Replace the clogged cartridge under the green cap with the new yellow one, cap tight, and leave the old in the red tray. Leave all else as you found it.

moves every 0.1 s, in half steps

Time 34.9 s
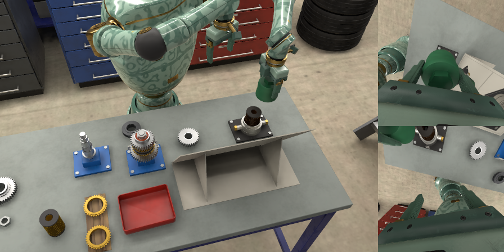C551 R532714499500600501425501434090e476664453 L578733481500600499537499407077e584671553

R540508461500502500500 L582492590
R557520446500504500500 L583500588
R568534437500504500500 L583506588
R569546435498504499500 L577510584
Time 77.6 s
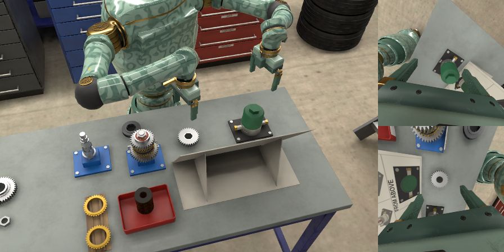C551 R500736454501600500443501582091e433687427 L573733493501600499556499417110e591704554

L532506600
L528512585e520516583
L521516566
L512512544
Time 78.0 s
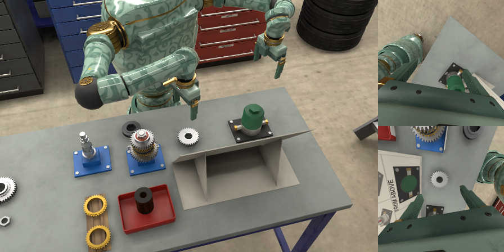C551 R500736454501600500443501582091e433687427 L579735509501600500556499417110e596707573

hold
hold
hold
hold
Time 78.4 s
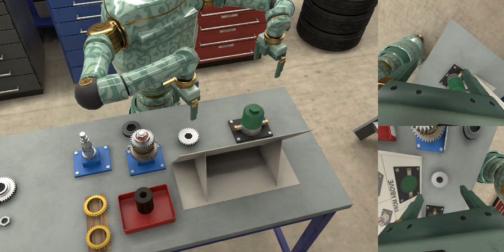C551 R500736454501600500443501582091e433687427 L579736510500600500556500417110e596707575

hold
hold
hold
hold
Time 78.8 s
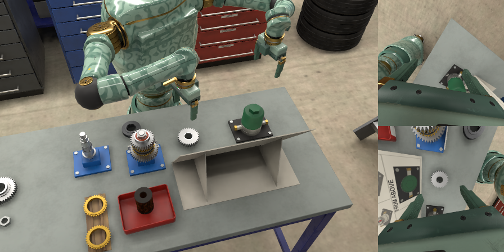C551 R500736454501600500443501582091e433687427 L579736510500600500556500417110e596707575

hold
hold
hold
hold
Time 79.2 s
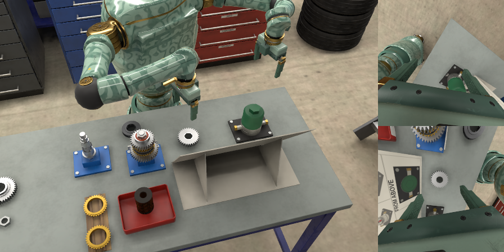C551 R500736454501600500443501582091e433687427 L579736510500600500556500417110e596707575

done
